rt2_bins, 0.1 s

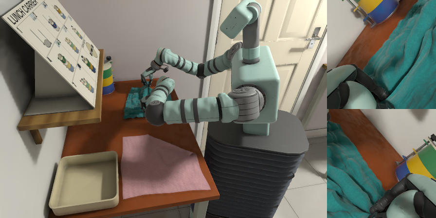R 578 -192 61, 2 1 -100, 91 41 2, 0, tips 12 28 106, 17 39 105, 3 41 105. L 525 -15 13, 0 0 -100, -100 -7 0, 0, tips 12 -30 105, 17 -42 105, 3 -40 105. Base. Camera 216 927 753, 18 -78 -59, -97 -23 1

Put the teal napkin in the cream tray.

0 128 128 128 128 128 128 255 128 128 128 128 128 128 128 128 128 128 129 135 128 128 128 254 128 128 128 128 128 128 128 128 128 128 128 128
